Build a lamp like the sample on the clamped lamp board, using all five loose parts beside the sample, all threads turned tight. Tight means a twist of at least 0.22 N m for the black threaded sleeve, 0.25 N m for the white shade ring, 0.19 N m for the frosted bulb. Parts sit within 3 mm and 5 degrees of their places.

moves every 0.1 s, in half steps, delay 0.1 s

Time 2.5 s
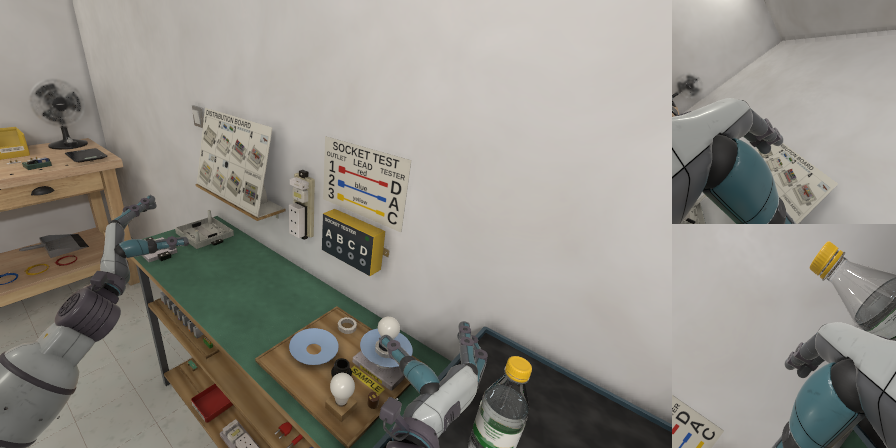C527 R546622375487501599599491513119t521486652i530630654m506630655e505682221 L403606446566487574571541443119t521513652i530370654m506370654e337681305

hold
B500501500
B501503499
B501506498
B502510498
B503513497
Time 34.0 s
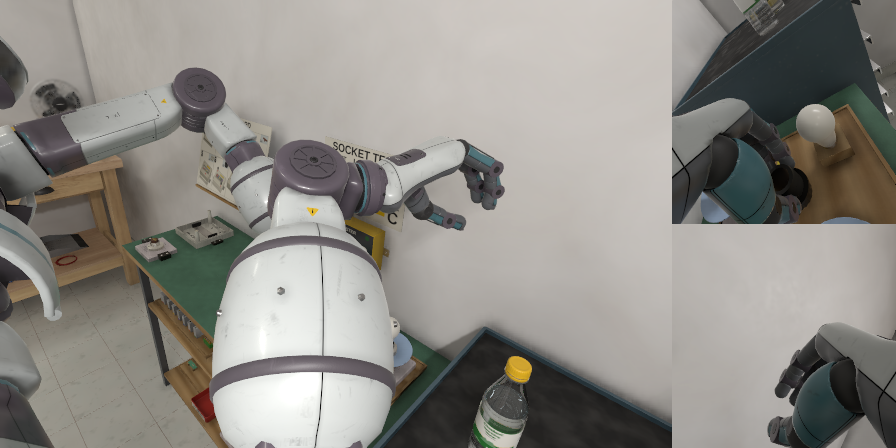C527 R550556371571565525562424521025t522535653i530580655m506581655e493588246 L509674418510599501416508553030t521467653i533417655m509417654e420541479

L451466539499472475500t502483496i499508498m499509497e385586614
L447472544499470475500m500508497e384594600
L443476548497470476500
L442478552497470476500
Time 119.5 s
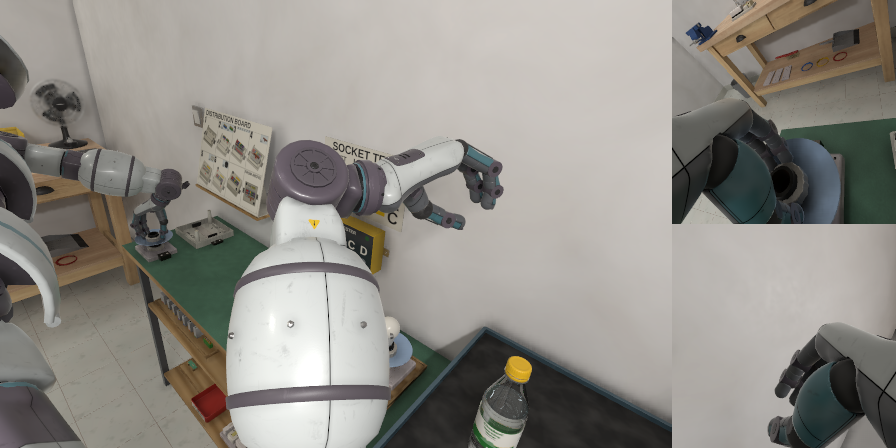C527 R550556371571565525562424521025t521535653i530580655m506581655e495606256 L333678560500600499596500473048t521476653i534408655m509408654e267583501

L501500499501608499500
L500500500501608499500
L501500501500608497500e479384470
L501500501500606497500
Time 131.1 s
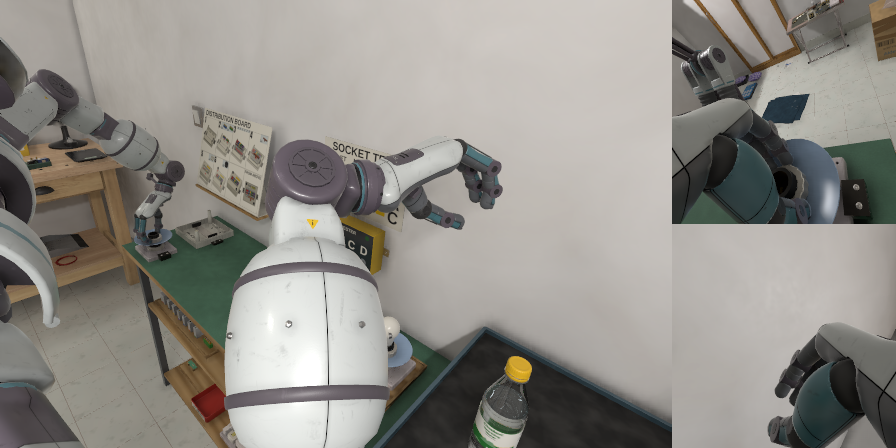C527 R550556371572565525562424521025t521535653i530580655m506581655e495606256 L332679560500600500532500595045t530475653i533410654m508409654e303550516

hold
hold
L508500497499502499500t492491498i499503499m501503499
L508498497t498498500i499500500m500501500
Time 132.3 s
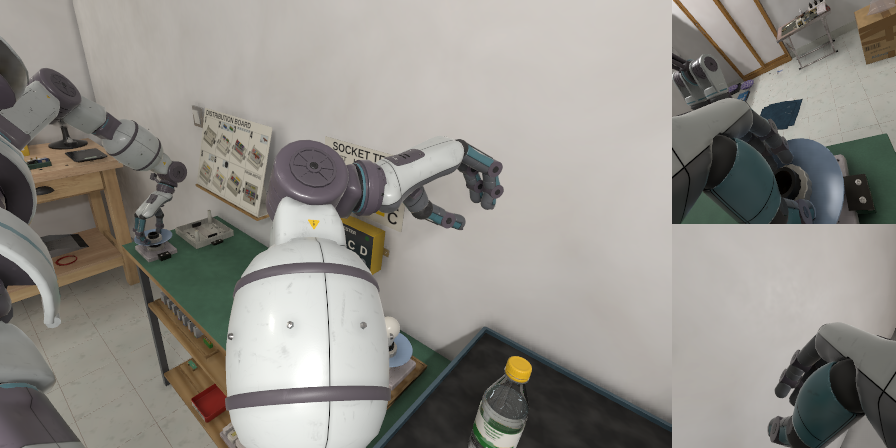C527 R550556371571565525562424521025t521535653i530580655m506581655e495606256 L333679559500600500537500593052t534478653i534407655m508405654e304549516

Lt487511499i500495500m501493500
Lt490509499m500494500
Lt493506499i500499500m500496500
L503498503500490500500t496507500i500496500m500494501
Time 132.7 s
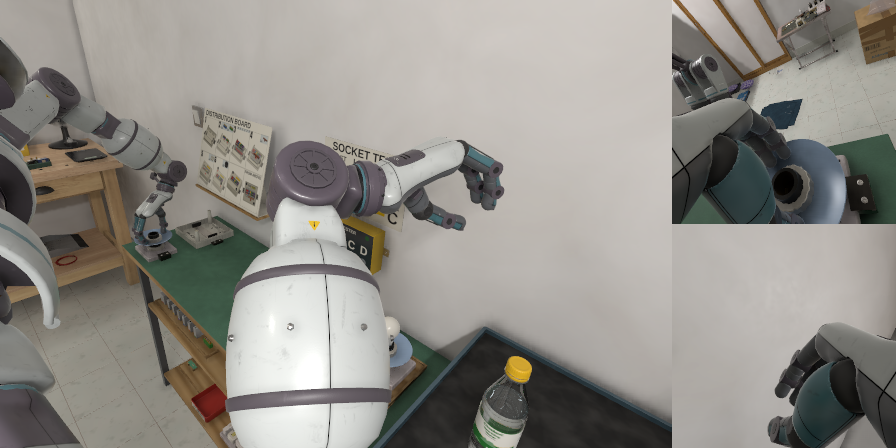C527 R550556371571565525562424521025t521535653i530580655m506581655e495606256 L333678559500600500537500593069t519487653i534398654m509398654e304549516

L503486503500476500500t498507500
L501474501500466500500t501505500i500498500
L499470501500462500500t505498501i500501500m500502500
L499478501500442500500t506495501m500503500
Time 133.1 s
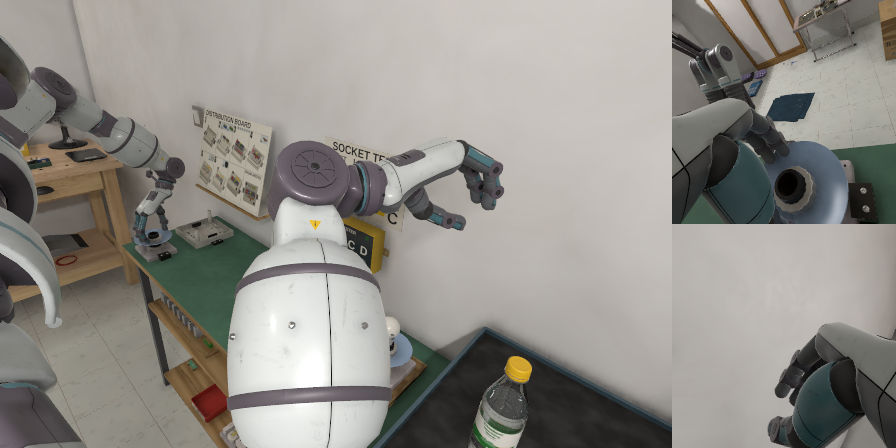C527 R550557371571565525562424521025t521535653i530580655m506581655e495606256 L334676559500600500526500596081t515494652i534394654m509392655e300548515

L499488499500414500500t505494501m500503500
L499496499500406500500m500502500
L500500500500418497500e426510471
L500500500500428497500e452486475
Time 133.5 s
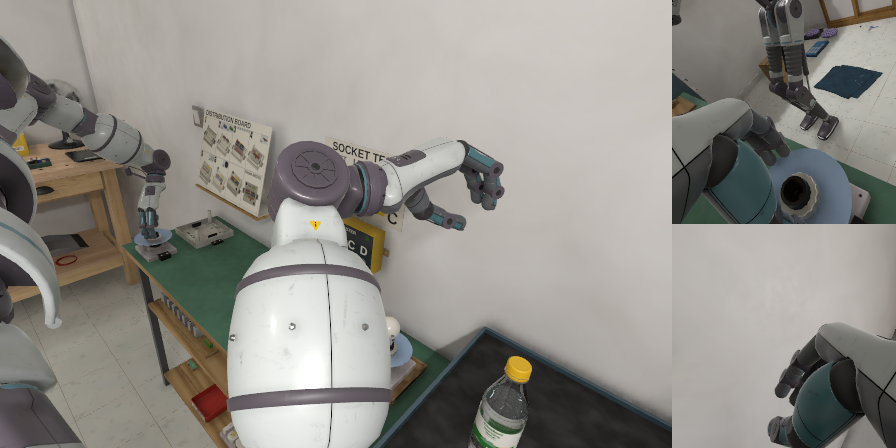C527 R550557371571565525562424521025t521535653i530580655m506581655e495606256 L334672559499600500468499595074t521489653i534395654m509395655e287550511

L500498500500432497500e464474478
L501494501501434499500
L499498499501434499500
L499498499501434499500
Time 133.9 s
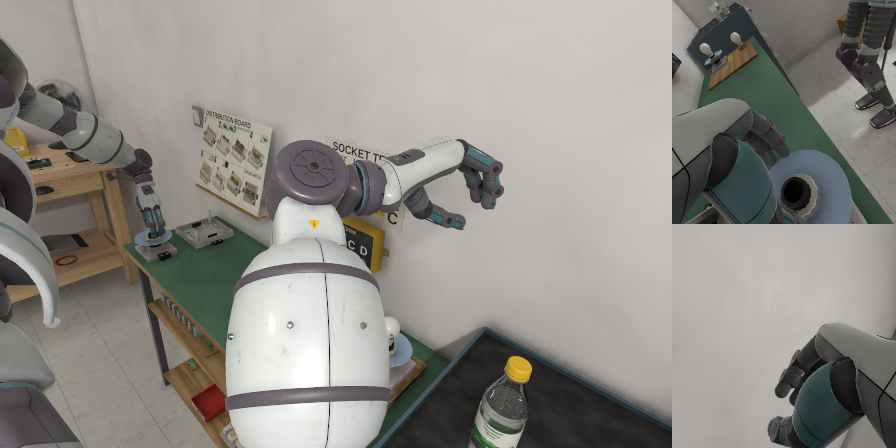C527 R550557371571565525562424521025t521535653i530580655m506581655e495606256 L334671560499600500426499567073t521489653i534395654m509396655e279546506

L500498500501420499500
L503496500501406499500
L506482497506430497500
L511464491514470497500
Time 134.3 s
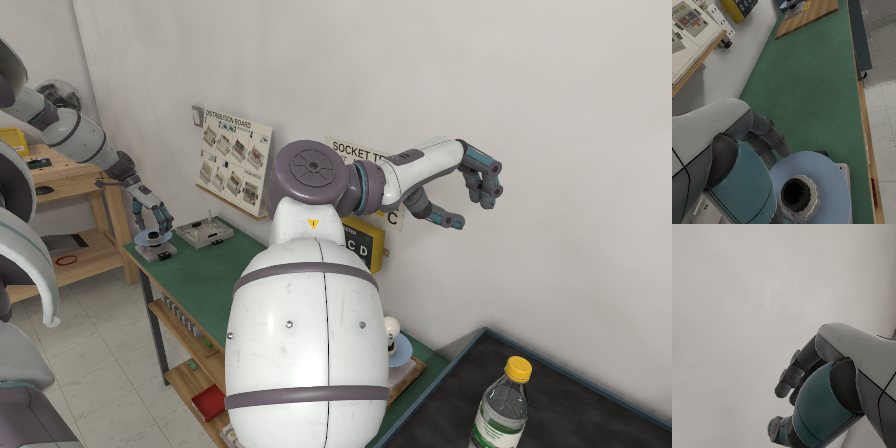C527 R550556371571565525562424521025t521535653i530580655m506581655e495606256 L334671560500600500401500514073t521489653i534395654m509396655e273536500

L536454476525494496500
L560454455532498494500
L575460441534498493500
L581468438532498489500
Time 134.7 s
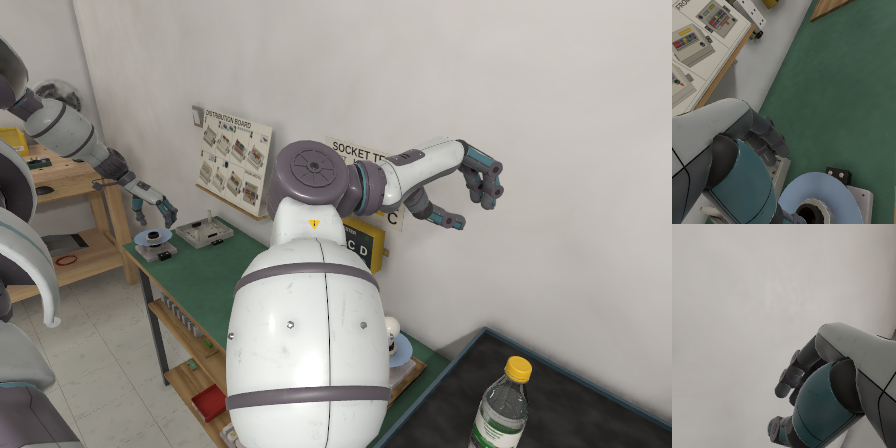C527 R550557371571565525562424521025t521535653i530580655m506581655e495606256 L342662555502599516400502500073t521489653i534395654m509396655e268525492

L579476440528498487500
L578482441523500486500
L581484444522500485500
L588486442519500482500e459582495
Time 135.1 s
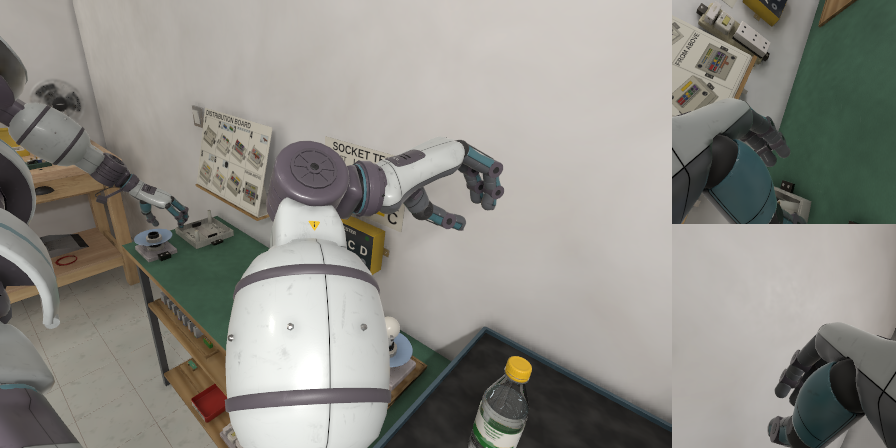C527 R550556371571565525562424521025t521535653i530580655m506581655e495606256 L359656543509593536400510499073t521489653i534395654m509396655e256530485

L593486439515500481500e476582505
L596488439509500481500e491582516
L595492440505500483500
L595490443502502483500
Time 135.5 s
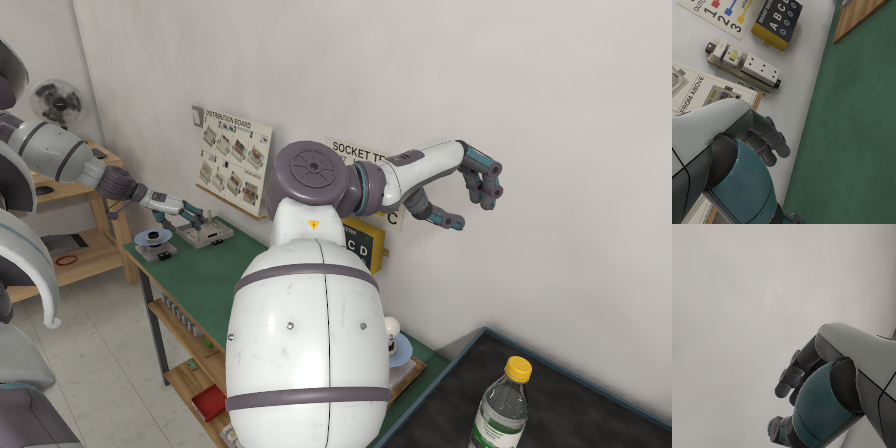C527 R550557371571565525562424521025t521535653i530580655m506581655e495607256 L379653531520587546402522500073t521489653i534395654m509396655e251547486

L594494442498502482500
L594494442494502483500
L594494442492502485500
L593494439491502486500
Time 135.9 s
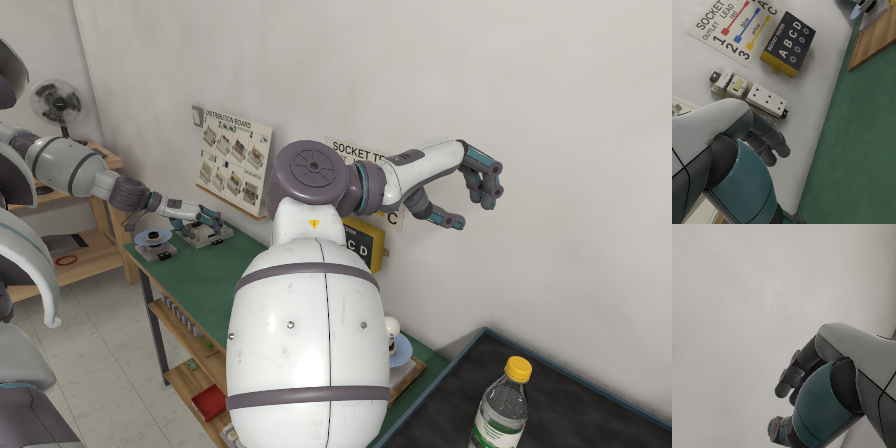C527 R550556371571565525562424521025t521535653i530580655m506581655e495606256 L400651519530584545406534501073t521489653i534395654m509396655e256563493

L592496438489504485500
L590496436489504485500
L588498434489502485500
L586498432489502485500
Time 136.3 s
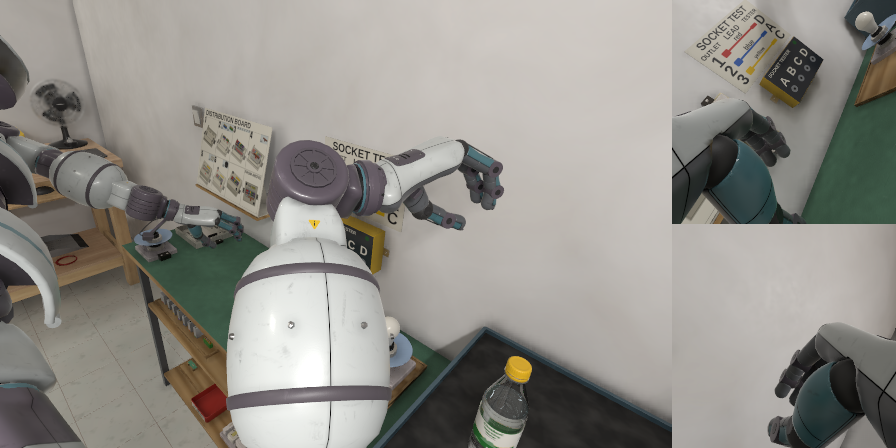C527 R550556371571565525562424521025t521535653i530580655m506581655e495606256 L418651507539584539409542500073t521489653i534395654m509396655e267579501

L584498428491504486500
L581500425490504488500e575580519
L579502423490504488500e576580515
L577502421491504486500e577584508
